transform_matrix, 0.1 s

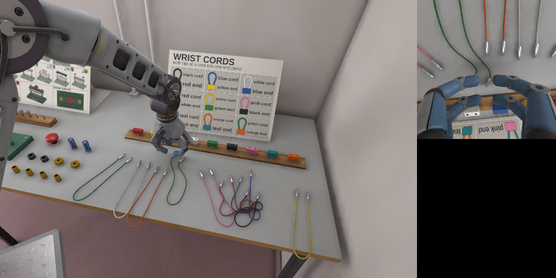R 791 286 50, 7 5 -100, -69 73 -1, 19, tips 18 -17 131, 18 17 131, -18 17 131, -18 -17 131. Camera 601 -259 622, 38 63 -67, 87 -49 3
matrix: -0.724 -0.687 0.068 0.791 -0.685 0.727 0.052 0.286 -0.085 -0.009 -0.996 0.050; gripper: 0.019; thumb: 0.018 -0.017 0.131; index: 0.018 0.017 0.131; middle: -0.018 0.017 0.131; ring: -0.018 -0.017 0.131

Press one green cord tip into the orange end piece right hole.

matrix: -0.706 -0.707 0.036 0.785 -0.706 0.707 0.038 0.290 -0.052 0.001 -0.999 0.018
